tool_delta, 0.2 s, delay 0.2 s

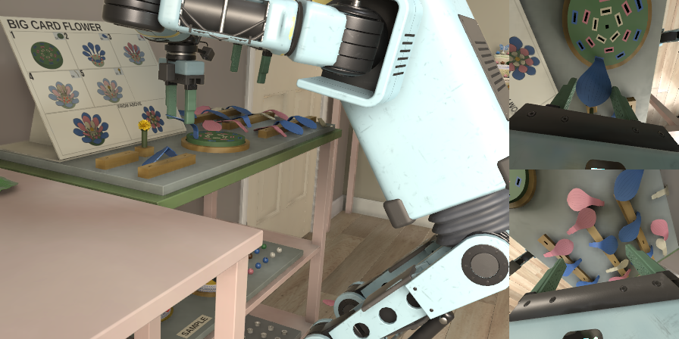R -13 115 1501, -14 99 10, -62 -16 76, 110. L -152 191 1191, 0 100 0, 64 0 -77, 62. Base. Camera 1085, 1 25 97, 100 -5 0

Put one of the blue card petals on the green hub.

R500500500 L502500504500500500497 B500500500
